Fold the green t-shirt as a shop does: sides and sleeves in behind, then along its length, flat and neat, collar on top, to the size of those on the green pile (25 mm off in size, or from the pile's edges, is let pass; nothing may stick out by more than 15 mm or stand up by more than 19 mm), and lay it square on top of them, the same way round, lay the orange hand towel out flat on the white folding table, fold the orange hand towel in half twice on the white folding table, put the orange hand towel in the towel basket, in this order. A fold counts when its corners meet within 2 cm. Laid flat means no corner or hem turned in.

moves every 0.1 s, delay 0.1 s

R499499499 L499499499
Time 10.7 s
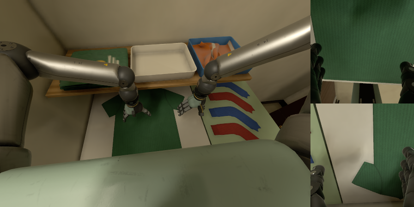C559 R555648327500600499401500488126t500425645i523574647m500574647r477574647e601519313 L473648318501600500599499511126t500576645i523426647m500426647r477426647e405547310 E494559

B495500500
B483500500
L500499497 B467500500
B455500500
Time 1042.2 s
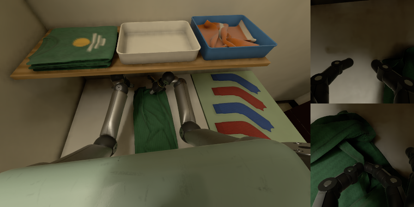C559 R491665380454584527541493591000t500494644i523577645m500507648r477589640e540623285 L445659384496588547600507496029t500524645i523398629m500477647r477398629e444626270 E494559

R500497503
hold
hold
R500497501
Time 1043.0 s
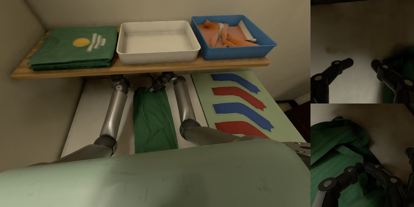C559 R491663383454584527542493591000t500494644i523577645m500507648r477589640e540622287 L445659384496588547600507496029t500524645i523398629m500477647r477398629e444626270 E494559

R499498507
R500499507
R500500506500501500500
R499501506500502500500
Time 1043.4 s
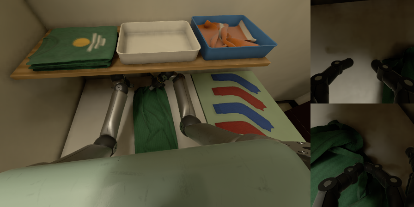C559 R491663387454585527542495590000t500494644i523577645m500507648r477589640e541619291 L445659384496588547600507496029t500524645i523398629m500477647r477398629e444626270 E494559

R499501506
R500502505501501500500
R500502504501502500500
R500501502
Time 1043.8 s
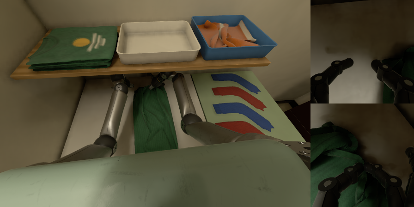C559 R491664389455585528544494590000t500494644i523577645m500507648r477589640e542619293 L445659384496588547600507496029t500524645i523398629m500477647r477398629e444626270 E494559

hold
R500499499
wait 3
R500496501
R499494503500501500500
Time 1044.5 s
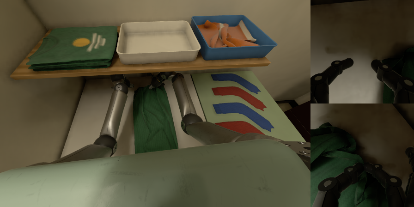C559 R490664390455585529545494589000t500494644i523577645m500507648r477589640e542619293 L445659384496588547600507496029t500524645i523398629m500477647r477398629e444626270 E494559

R499494504500502500500
R499495504500502500500
R499496505500502500500
R499497505500502500500
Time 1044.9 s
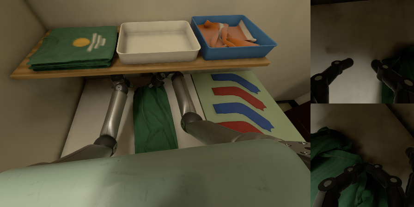C559 R490663392456585529547494588000t500494644i523577645m500507648r477589640e542617295 L445659384496588547600507496029t500524645i523398629m500477647r477398629e444626270 E494559

R500498505500503500500
R500499505500504500500
R499500504500503500500
R499501504500503500500
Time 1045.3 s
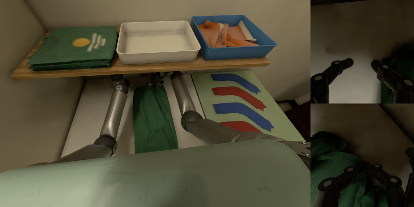C559 R489663395457585531551494586000t500495644i523577645m500507648r477589640e542616296 L445659384496588547600507496029t500524645i523398629m500477647r477398629e444626270 E494559

R500501504501503500500
R500501504501502500500
hold
R500499500500501500500
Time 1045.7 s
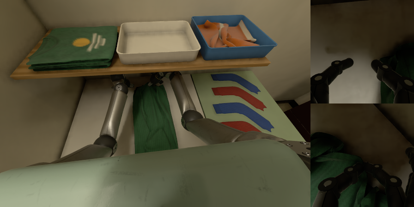C559 R489664397458585533553494584000t500495644i523577645m500507648r477589640e542616296 L445659384496588547600507496029t500524645i523398629m500477647r477398629e444626270 E494559

hold
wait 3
R499499499
hold
hold
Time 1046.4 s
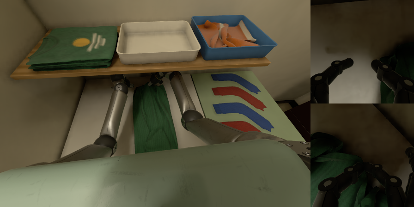C559 R489664397458585533554494584000t500495644i523577645m500507648r477589640e542616296 L445659384496588547600507496029t500524645i523398629m500477647r477398629e444626270 E494559

hold
hold
Le496500501
Le492501500
Le491500500
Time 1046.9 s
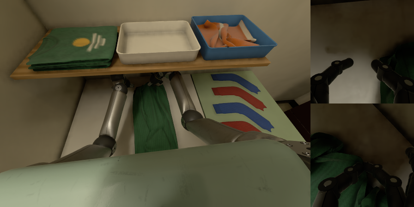C559 R489664397458585533554494584000t500495644i523577645m500507648r477589640e542616296 L445659384495588547600507496029t500524645i523398629m500477647r477398629e443626270 E494559

Lt500499500m500501500e492500500
R502499499500499500500 L503499500
R503500499501499501500 L508499501500501499500
R504501499501498502500 L511499502501502499500
